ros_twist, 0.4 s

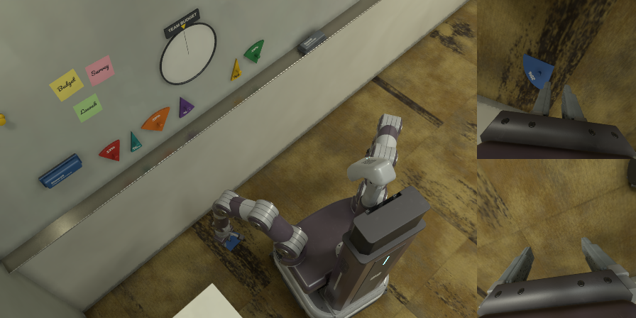R 296 -458 222, 0 0 -100, 0 100 0, 94. L 353 352 151, 0 0 -100, -48 88 0, 24. Base. Camera -430 583 2237, 47 -21 -86, -49 -87 -6

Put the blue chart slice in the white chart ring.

right_twist: {linear: {x: 0.000, y: 0.000, z: 0.000}, angular: {x: 0.00, y: 0.00, z: 0.00}}
right_gripper: {position: 0.094}
left_twist: {linear: {x: 0.070, y: -0.067, z: -0.147}, angular: {x: 0.00, y: 0.02, z: -0.31}}
left_gripper: {position: 0.024}
cmd_vel: {linear: {x: 0.000, y: 0.000}, angular: {z: 0.000}}
